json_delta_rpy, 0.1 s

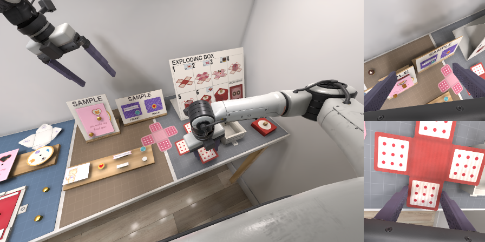R 377 -196 27, 5 -23 -97, 9 -97 24, 72. L 673 165 263, 19 -33 -93, -22 -93 28, 128. Base. Head -16 48. Camera 146 -22 524, 64 -18 -74, -28 -96 0

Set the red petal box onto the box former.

{"right": {"grip": 0.52}}
